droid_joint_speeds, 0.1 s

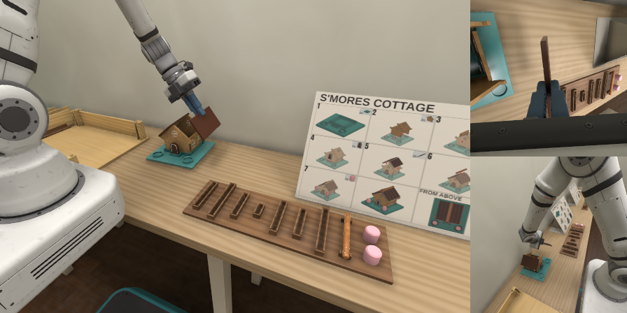R joints -2 26 123 -54 45 43, 500 -110 178, 4 -57 -82, 3 -82 57, 6. Torso joints 544. Camera -109 -502 448, 78 35 -52, 40 -92 -1

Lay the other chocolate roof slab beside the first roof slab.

[-0.47, 0.25, -0.34, 0.16, 0.42, 0.17, 0.96, 0.000]
